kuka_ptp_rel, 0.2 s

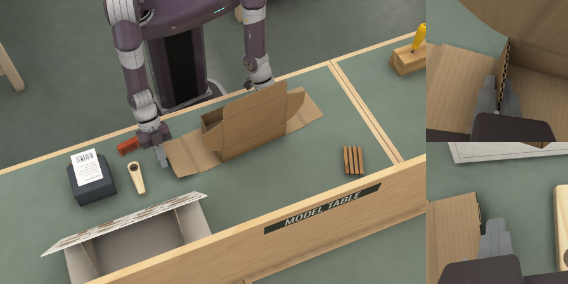R joints 21 18 78 69 -25 -23 5, 478 -306 41, 60 -4 -80, -1 -100 5, 0. L joints -19 24 81 57 -139 22 160, 508 92 25, 62 5 -79, 8 -100 0, 7. Torso joints 732. Base. Camera 1253 -465 1380, -49 21 -85, 46 89 -4

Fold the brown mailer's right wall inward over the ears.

R: PTP_REL {A1 -0.66, A2 1.23, A3 0.41, A4 -1.25, A5 1.34, A6 -0.29, A7 -0.76}
L: GRIP(0.0)
